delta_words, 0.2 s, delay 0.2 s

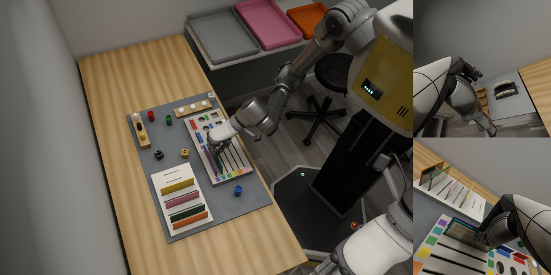R 41 1048 653, -11 99 -3, -96 -11 -25, 0, tips 17 43 134, 19 56 136, 7 49 68, -11 47 60. L 235 599 140, 0 100 0, 81 0 59, 104, tips 9 10 133, 25 -112 135, 7 -113 135, -11 -113 131. Base. Camera 1156, 0 82 57, 100 0 0

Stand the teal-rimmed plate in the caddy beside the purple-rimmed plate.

R down 5t504512496i501489496m500500500r500500500 L right 0 B500500500
